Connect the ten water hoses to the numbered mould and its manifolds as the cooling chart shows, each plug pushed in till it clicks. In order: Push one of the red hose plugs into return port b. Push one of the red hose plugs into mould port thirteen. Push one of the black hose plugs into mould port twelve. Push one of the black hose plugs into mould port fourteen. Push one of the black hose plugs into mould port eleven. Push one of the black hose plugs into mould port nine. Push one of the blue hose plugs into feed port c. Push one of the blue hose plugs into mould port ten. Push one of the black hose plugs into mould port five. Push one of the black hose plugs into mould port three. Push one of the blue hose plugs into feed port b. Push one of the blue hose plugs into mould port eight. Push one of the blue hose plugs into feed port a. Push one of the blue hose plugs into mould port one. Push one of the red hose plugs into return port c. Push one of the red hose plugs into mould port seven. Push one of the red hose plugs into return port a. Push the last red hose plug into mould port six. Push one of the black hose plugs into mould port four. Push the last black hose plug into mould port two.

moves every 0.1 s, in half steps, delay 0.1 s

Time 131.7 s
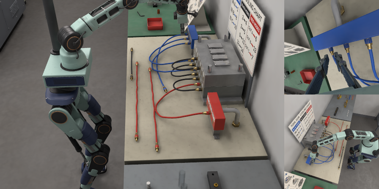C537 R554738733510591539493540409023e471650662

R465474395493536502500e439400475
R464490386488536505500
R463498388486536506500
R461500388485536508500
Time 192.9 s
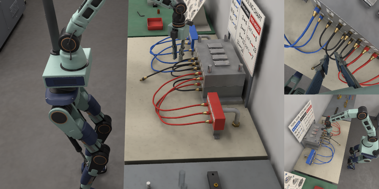C537 R535728634500600499586499449024e457620624

R440510505494434505500
R440508505493434504500
R441508507493434502500
R441508507493434502500
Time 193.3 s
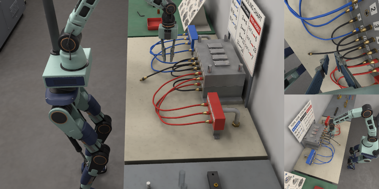C537 R522730635501600495600499498024e448615623

R440508505493434502500
R440510505494434500500
R442508505494436498500
R441508507494436498500
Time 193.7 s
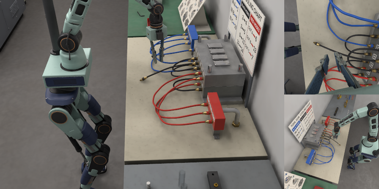C537 R511732636505600491591499541024e441611622

R441508507494434498500
R441508507495434496500
R442508505495436496500
R446508506497438497500
